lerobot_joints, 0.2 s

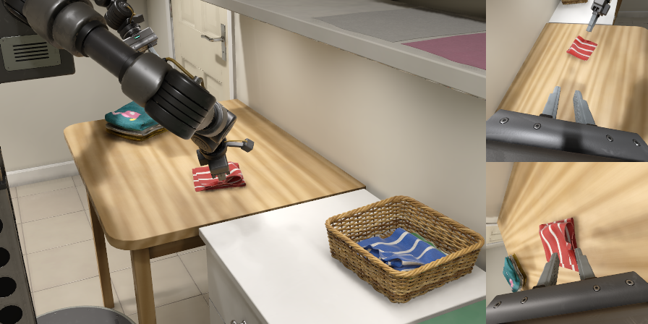R joints 48 53 -88 107 -23 -16 -48, 463 -204 69, 33 55 -77, -11 -78 -61, 31. L joints 86 67 -108 135 -29 -15 53, 426 213 257, 33 -61 -72, -94 -13 -33, 26. Torso joints 863. Camera -36 -1467 691, 37 83 -40, 91 -42 -2
{"right_j1.pos": 48.0, "right_j2.pos": 53.5, "right_j3.pos": -88.2, "right_j4.pos": 107.2, "right_j5.pos": -23.5, "right_j6.pos": -16.1, "right_j7.pos": -48.5, "right_grip.pos": 28, "left_j1.pos": 85.8, "left_j2.pos": 66.8, "left_j3.pos": -108.3, "left_j4.pos": 134.7, "left_j5.pos": -29.2, "left_j6.pos": -15.2, "left_j7.pos": 53.4, "left_grip.pos": 24, "t1.pos": 863.2}

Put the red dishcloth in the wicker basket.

{"right_j1.pos": 50.3, "right_j2.pos": 51.5, "right_j3.pos": -88.2, "right_j4.pos": 109.3, "right_j5.pos": -27.7, "right_j6.pos": -21.5, "right_j7.pos": -44.1, "right_grip.pos": 42, "left_j1.pos": 85.7, "left_j2.pos": 66.9, "left_j3.pos": -108.3, "left_j4.pos": 134.6, "left_j5.pos": -29.2, "left_j6.pos": -15.1, "left_j7.pos": 53.3, "left_grip.pos": 24, "t1.pos": 863.3}
